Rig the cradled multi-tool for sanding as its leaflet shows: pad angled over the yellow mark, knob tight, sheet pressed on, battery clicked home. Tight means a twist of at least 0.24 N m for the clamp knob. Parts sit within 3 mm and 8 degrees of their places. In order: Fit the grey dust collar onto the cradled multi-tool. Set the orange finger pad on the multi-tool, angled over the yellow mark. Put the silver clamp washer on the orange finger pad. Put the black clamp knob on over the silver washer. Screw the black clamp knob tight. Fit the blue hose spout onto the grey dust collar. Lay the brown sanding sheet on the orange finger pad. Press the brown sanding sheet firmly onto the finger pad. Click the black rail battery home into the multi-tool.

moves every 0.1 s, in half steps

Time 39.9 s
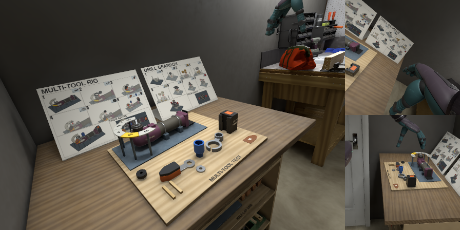C524 R602504418500600500448500585096t515488623i521606624m504606625r487607622l472604602e637405324

R502500500
B500503500
B500511500
R500498498 B500523500
B500536500
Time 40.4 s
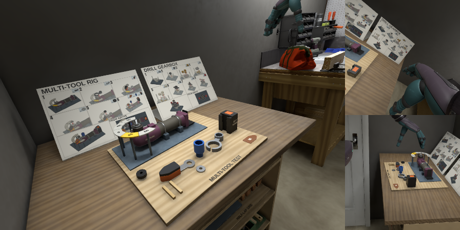C524 R598504416500600500448500585096t515488623i521606624m504606625r487607622l472604602e634405322

B499547500
B499555500
B499561500
B500566499
B500568499
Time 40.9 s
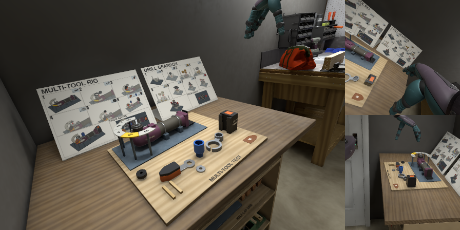C524 R571504399500600500448500585096t515488623i521606624m504606625r487607622l472604602e610405307

B500568500
B499566500
B499562500
B500555500
B500547500
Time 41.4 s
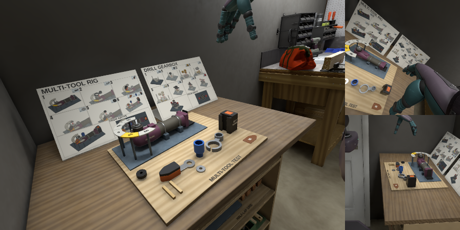C524 R544504382500600500448500585096t515488623i521606624m504606625r487607622l472604602e582405290

R506500502 B500537500
B500526500
B500514500
hold
hold
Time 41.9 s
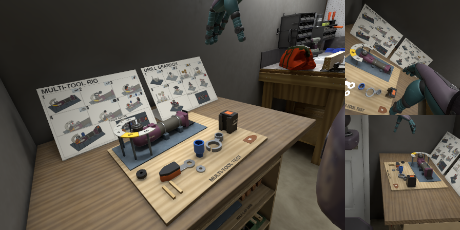C524 R536504377500600500448500585096t515488623i521606624m504606625r487607622l472604602e571405283

hold
hold
hold
hold
hold
hold
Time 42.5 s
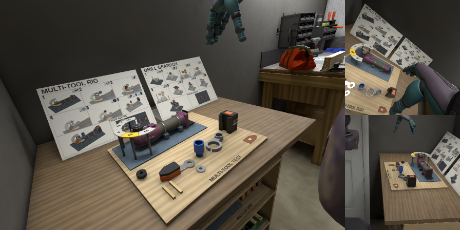C524 R536504377500600500448500585096t515488623i521606624m504606625r487607622l472604602e572405283

hold
Rr500499500
Ri501500500m501500500r500480501l501492504
Ri502500500m502500500r501448487l503463506
Ri502500500r502438457l507439486
Rr502461448l506448460
Rr502488463l504476456
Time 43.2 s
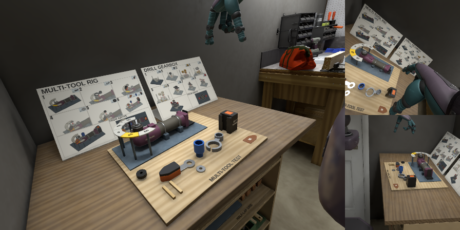C524 R536504377500600500448500585096t515488623i523605624m506606625r489540582l478542588e572405283

Rr501499488l500497472
Rr500500498l500500492
R502502498t500505501i500493501m500494500r500500497l500501496
R500520498500502500500t500512501i500485501m500488500
R496546496500504500500t500514501i501486501m500488500
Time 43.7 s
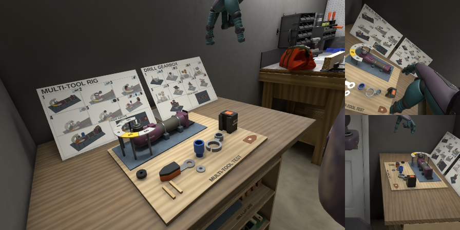C524 R536505377500600500448500585090t515494624i523597626m506600625r490540567l478539560e571405284

R492580494500508500500t500512500i501495500m500488500
R488606494500512500500t500505500i500496500m500495500
R488608494500512500500i500501500m501500500
R492598494500510500500t500508500i500496500m500497500r500500499
R494584494500508500500t500502500i500498500m500497500
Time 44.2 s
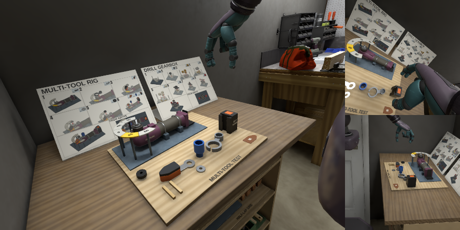C524 R534522377500600500453500588069t515506624i524590626m506590625r490540566l478539559e568407296

R496580492500508500500t500507500i500497500m500496500
R496590492500510500500t500497500i500500499m500499500
R492600492500512500500r500500501e578552635
R486612492500514502500i500501500m500501500
R482622492502514502500
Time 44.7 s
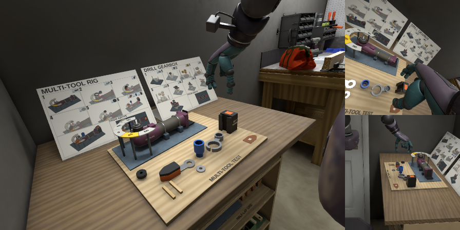C524 R533540376501600499459501591066t515506624i524588625m506587625r490540566l478539559e579414318

R480632492502514502500
R480640492502514502500
R480642490502514502500e511646650
R482642488502514502500e500654634
R484628488502514500500e494642610
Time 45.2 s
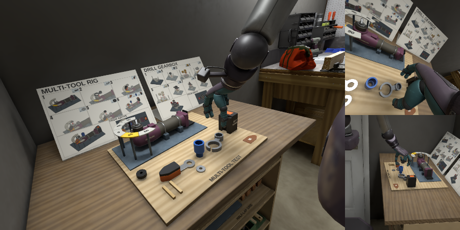C524 R529566375500600500468500595067t515506624i524588625m506588625r490540566l478539559e584438348

R488604490500512500500e487618580
R492574492500508500500
R498544494
R500522496
R500508498
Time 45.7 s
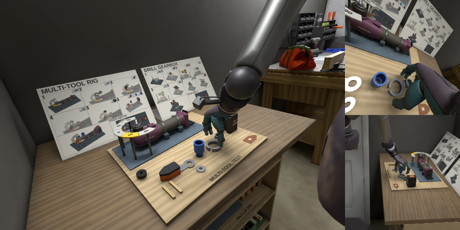C524 R527581374500600500473500596067t515506624i524588625m506588625r490540566l478539559e582454358

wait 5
R502498498
hold
hold
R500510500
R500524500
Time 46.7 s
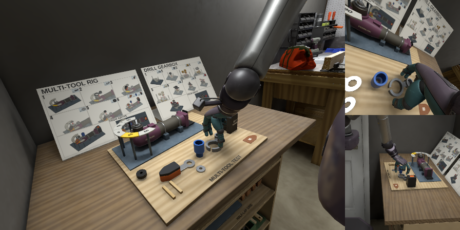C524 R527582374500600500473500596067t515506624i524588625m506588625r490540566l478539559e582454359

R500534500
R500536500t500505500i500495500m500495500
R500528500
R500518500t500505500i500495500m500495500
Rt500504500i500495500m500495500
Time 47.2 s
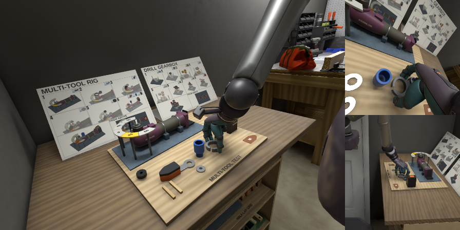C524 R527588374500600500473500596057t515511624i524582625m506582625r490540566l478539559e581460361

Rt500504500i500495500m500495500
R502500498t500504500i500495500m500495500
Rt500499500i500495500m500495500
Rt500504500i500498500m500498500r500500499
Rt501514498i499496499m500495498r500500498l501500498
